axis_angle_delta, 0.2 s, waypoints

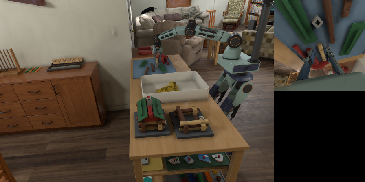R 609 -456 82, -3 -38 -92, 100 -7 0, 33. Base. Camera 848 1456 764, 1 -87 -49, -100 3 -9

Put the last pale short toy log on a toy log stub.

position: 0.0 0.0 0.0
base: -0.1 -2.7 0.0
